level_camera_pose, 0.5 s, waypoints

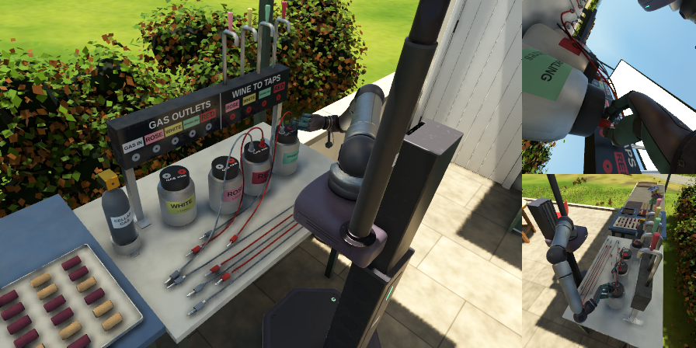R 176 759 1328, -94 -1 33, -31 -29 -91, 9, tips 10 36 124, 24 60 126, 7 61 126, -10 42 56, -22 42 51. Base. Camera 993, 3 62 78, 100 -5 0
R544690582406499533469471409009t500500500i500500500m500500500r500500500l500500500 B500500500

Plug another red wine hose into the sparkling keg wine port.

R544694582406500533468470410000t509528489i497484494m499486494r500499502
